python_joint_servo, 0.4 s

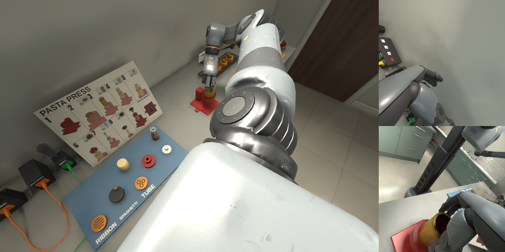R joints 50 89 -104 40 -28 98 14, 346 -629 160, 0 1 -100, -38 92 1, 62, tips 17 7 124, 27 86 125, 6 86 124, -13 41 67. L joints -18 51 38 127 -87 47 -94, 475 281 495, 50 -87 4, -82 -45 36, 96, tips 17 13 122, 29 -106 123, 6 -107 125, -18 -107 121. Torso joints 755. Base. Head -56 55. Camera 90 -60 679, 32 -47 -82, -83 -56 0
right.servo_j([0.877, 1.546, -1.821, 0.704, -0.495, 1.708, 0.237])
right.gripper.move(0.062)
right.move_thumb(0.017, 0.007, 0.124)
right.move_index(0.027, 0.086, 0.125)
right.move_middle(0.006, 0.086, 0.124)
right.move_ring(-0.013, 0.041, 0.067)
left.servo_j([-0.315, 0.886, 0.659, 2.224, -1.527, 0.820, -1.634])
left.gripper.move(0.096)
left.move_thumb(0.017, 0.013, 0.122)
left.move_index(0.029, -0.106, 0.123)
left.move_middle(0.006, -0.107, 0.125)
left.move_ring(-0.018, -0.107, 0.121)
torso.move(0.755)
base.move(0.000, 0.000, 0.000)
head.move(-0.978, 0.964)

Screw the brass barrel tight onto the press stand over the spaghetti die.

right.servo_j([0.877, 1.548, -1.821, 0.706, -0.495, 1.706, 0.237])
right.gripper.move(0.052)
right.move_thumb(0.017, 0.012, 0.124)
right.move_index(0.027, 0.081, 0.125)
right.move_middle(0.006, 0.080, 0.124)
head.move(-0.976, 0.963)
